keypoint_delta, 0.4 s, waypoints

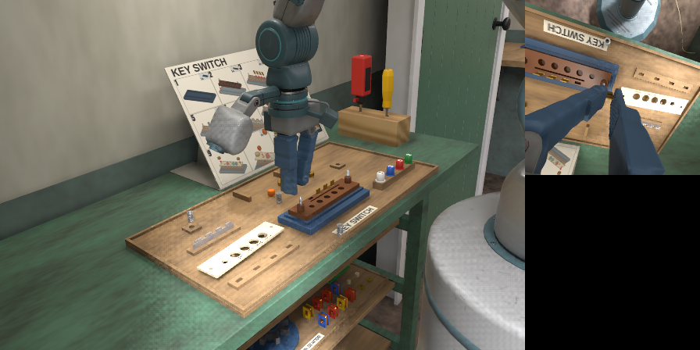R 30 346 740, -1 100 -2, -68 -2 -73, 10. Camera 442, -2 40 92, 100 6 0

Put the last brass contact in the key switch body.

R532514552499500500505501506
